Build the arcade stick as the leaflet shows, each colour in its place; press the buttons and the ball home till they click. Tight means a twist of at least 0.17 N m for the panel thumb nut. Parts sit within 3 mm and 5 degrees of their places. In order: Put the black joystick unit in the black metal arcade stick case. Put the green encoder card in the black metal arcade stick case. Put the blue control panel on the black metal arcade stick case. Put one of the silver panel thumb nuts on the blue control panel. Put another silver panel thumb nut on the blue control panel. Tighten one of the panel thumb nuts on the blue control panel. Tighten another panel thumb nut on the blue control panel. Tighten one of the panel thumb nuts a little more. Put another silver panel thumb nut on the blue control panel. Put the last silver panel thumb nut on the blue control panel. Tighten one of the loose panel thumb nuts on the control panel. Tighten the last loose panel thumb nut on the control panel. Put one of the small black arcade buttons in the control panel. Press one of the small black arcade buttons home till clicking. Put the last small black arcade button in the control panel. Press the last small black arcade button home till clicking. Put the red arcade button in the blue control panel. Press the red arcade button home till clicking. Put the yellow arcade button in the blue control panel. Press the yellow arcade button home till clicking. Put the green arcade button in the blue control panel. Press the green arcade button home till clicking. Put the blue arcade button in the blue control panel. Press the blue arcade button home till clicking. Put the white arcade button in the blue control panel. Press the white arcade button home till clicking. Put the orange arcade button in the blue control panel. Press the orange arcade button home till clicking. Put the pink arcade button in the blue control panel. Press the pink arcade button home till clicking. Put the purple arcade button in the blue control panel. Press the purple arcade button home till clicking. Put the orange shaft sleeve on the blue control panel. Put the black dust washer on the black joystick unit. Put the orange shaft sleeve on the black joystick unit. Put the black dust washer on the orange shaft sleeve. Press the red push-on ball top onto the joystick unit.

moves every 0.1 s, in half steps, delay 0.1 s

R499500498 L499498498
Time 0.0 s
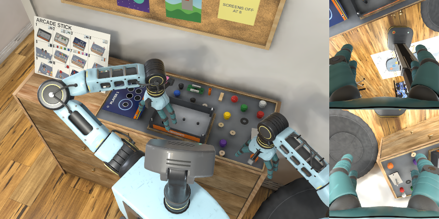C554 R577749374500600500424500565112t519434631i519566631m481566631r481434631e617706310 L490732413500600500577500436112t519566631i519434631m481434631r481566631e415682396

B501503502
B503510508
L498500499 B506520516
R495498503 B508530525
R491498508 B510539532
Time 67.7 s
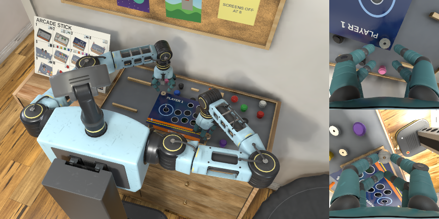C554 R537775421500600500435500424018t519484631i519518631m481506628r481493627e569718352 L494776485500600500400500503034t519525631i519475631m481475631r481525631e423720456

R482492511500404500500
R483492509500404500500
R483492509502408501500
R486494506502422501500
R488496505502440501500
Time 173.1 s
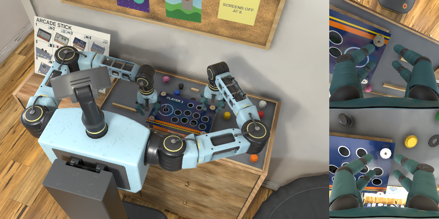C554 R547775457500600500598500480037t519473631i519527631m481527631r481473631e569722383 L477776452501600500400501494034t518525631i519475631m481475631r481525631e402715464

R453498576500414500500e471500583 L372458539500418500500
R450512583501406498500e464500587 L365464542499412502500e367476492
R450518583501404498500 L363466541499410502500
R450520583502402499500 L363466539498410501500
R450520583502402499500 L362466538498410501500
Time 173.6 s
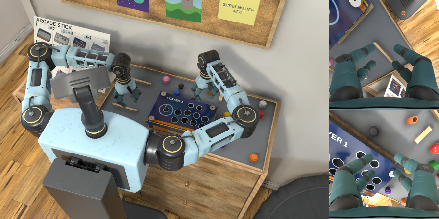C554 R539775472500600499593500536038t519473631i519527631m481527631r481473631e564722397 L453768460501600501417501444034t518525631i519475631m481475631r481525631e379710464

R450520583502402499500 L363468539498410501500
R450520585502404499500 L363472539499410502500
R450522585502404499500 L370480537499416502500
R450522585502404501500 L400502529499434502500
R450524583502402501500e412504578 L435520516499458502500
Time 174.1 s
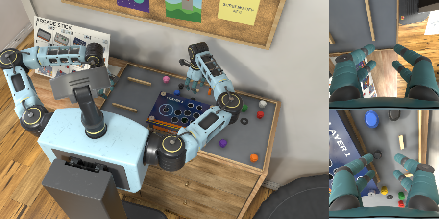C554 R530779488500600499553500584038t519473631i519527631m481527631r481473631e553724413 L428763468501600500461501408034t518525631i519475631m481475631r481525631e354710456

R453526582502404499500 L469526507499478504500
R456532579502408499500
R467540561502428499500 L496508499499496502500
R478546539502452499500
R489536517
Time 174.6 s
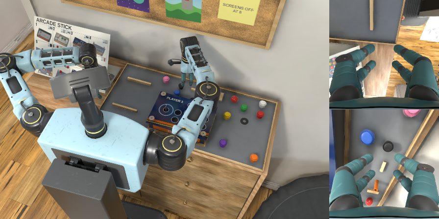C554 R521785503500600499498501600038t519473631i519527631m481527631r481473631e535725427 L422766470500600500474500403034t518525631i519475631m481475631r481525631e348712452

hold
hold
hold
hold
R501500498
hold
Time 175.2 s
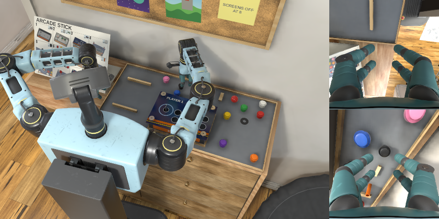C554 R520789505500600500491500600038t519473631i519527631m481527631r481473631e531727429 L422766469500600500474500403034t518525631i519475631m481475631r481525631e347712452

L501498498
hold
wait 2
R502500494 L503498497
hold
hold
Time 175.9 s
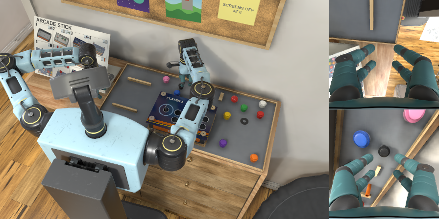C554 R520789505500600500491500600038t519473631i519527631m481527631r481473631e531727429 L422766469500600500474500403034t518525631i519475631m481475631r481525631e347712452

R502498494
hold
R501498496 L501500498
hold
hold
R499516498
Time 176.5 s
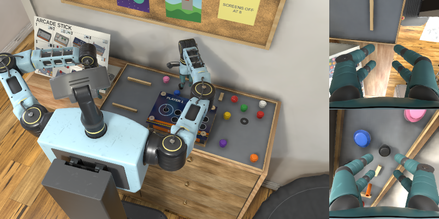C554 R521789505500600500491500600038t519473631i519527631m481527631r481473631e531728429 L422766469500600500474500403034t518525631i519475631m481475631r481525631e348712452

R499532498
R499544498
R499542498
R499528496
hold
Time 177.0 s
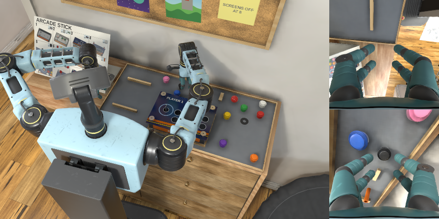C554 R520795505500600500491500600038t519473631i519527631m481527631r481473631e529730429 L422766469500600500474500403034t518525631i519475631m481475631r481525631e348712452

R499506496 L501498496
Rt500506500i500494500m500494500r500506500
Rt500505500i500496500m500496500r500504500
Rt500504499i500493499m500493499r500507499
R501498496t500504500i500496500m500496500r500504500
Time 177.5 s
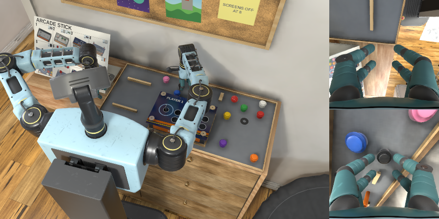C554 R520797505500600500491500600031t519477631i519524631m481524631r481476631e529731429 L422766469500600500474500403034t518525631i519475631m481475631r481525631e348712452

Rt500505500i500495500m500495500r500505500
Ri500496500m500496500r500504500
Rt500499500i500501500m500496500r500504500
Rt500502499i500496498m500498499r500502499
Rt500506498i500490497m500494498r500506498
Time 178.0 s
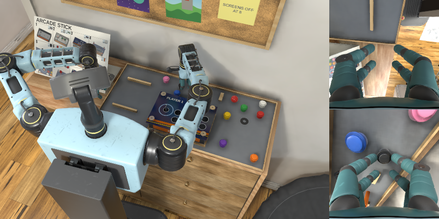C554 R520797505500600500491500600025t519480631i519521631m481517631r481483631e529731429 L422766469500600500474500403034t518525631i519475631m481475631r481525631e348712452

Rt500510497i500486495m500490496r500510496
Ri500486496m500490496r500510496
Rt500509497
Rm500497499r500503499
hold
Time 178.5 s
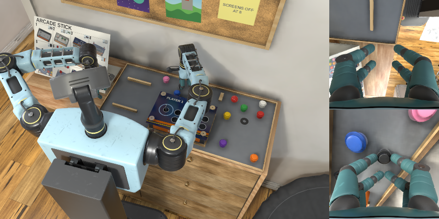C554 R520797505500600500491500600022t519481631i519519631m481507627r481493627e529731429 L422766469500600500474500403034t518525631i519475631m481475631r481525631e348712452

Ri500486495
hold
hold
R499482496
R500464492500498500500
R505438474500494500500
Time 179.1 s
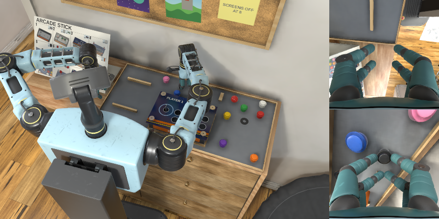C554 R520796505500600500491500600022t519481631i519520631m481507627r481493627e529731429 L422766469500600500474500403034t518525631i519475631m481475631r481525631e348712452

R510422451500490500500e573464463
R519416420500486500500e600460444
R526420397499482502500e609464428
R531424382499478502500e609468413
R530428376498476501500 Le502498501
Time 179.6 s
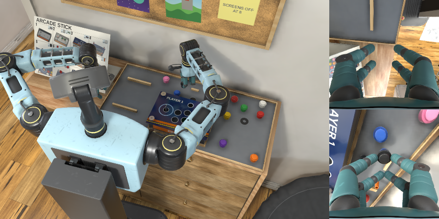C554 R523782494501600501483499599022t519481631i519520631m481507627r481493627e543725422 L422766469500600500474500403034t518525631i519475631m481475631r481525631e348711452

R531428374498476501500
R528436377496476501500
R526476391496480501500
R520520412496484501500
R513550441496488501500
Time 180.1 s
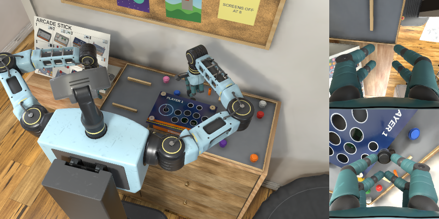C554 R529771472500600502469499595022t519481631i519520631m481507627r481493627e560720403 L422766469500600500474500403034t518525631i519475631m481475631r481525631e348711452

R507556469
R502542486
hold
R499508496500500500500
hold
